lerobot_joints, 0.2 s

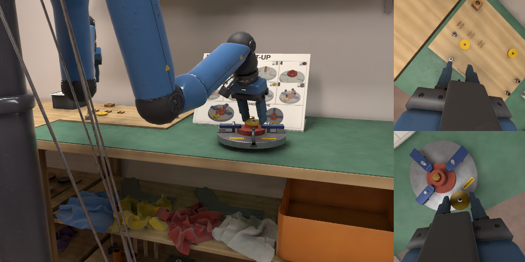R joints -22 8 107 0 -93 1, 522 -37 101, 34 14 -93, 37 -93 -1, 47. L joints 72 -3 135 0 -105 0, 198 575 179, 14 43 -89, 95 -31 0, 35. Torso joints 757. Base. Camera -117 -852 337, 46 85 -26, 88 -48 -1
{"right_j1.pos": -21.9, "right_j2.pos": 8.4, "right_j3.pos": 106.5, "right_j4.pos": 0.2, "right_j5.pos": -93.1, "right_j6.pos": 0.6, "right_grip.pos": 50, "left_j1.pos": 71.9, "left_j2.pos": -3.5, "left_j3.pos": 134.8, "left_j4.pos": 0.0, "left_j5.pos": -104.7, "left_j6.pos": 0.1, "left_grip.pos": 37, "t1.pos": 757.2, "forward.pos": 0.0, "left.pos": 0.0, "turn_left.pos": 0.0}

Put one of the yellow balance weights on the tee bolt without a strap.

{"right_j1.pos": -22.0, "right_j2.pos": 7.9, "right_j3.pos": 106.0, "right_j4.pos": 0.2, "right_j5.pos": -92.0, "right_j6.pos": 0.7, "right_grip.pos": 39, "left_j1.pos": 72.0, "left_j2.pos": -3.5, "left_j3.pos": 134.8, "left_j4.pos": 0.1, "left_j5.pos": -104.7, "left_j6.pos": 0.0, "left_grip.pos": 37, "t1.pos": 757.3, "forward.pos": 0.0, "left.pos": 0.1, "turn_left.pos": 0.0}
